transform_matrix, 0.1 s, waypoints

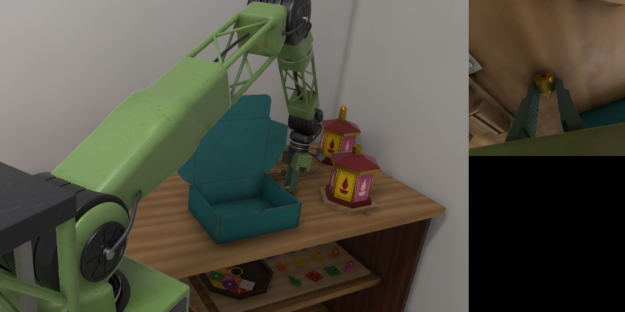R 993 28 8, -13 3 -99, -67 -74 7, 26. Base. Camera -297 -432 681, 82 43 -39, 50 -86 9
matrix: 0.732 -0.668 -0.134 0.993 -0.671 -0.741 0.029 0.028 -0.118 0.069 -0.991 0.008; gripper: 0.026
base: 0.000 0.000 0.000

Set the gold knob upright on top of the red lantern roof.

matrix: 0.732 -0.668 -0.137 0.993 -0.671 -0.741 0.031 0.028 -0.123 0.069 -0.990 0.016; gripper: 0.000
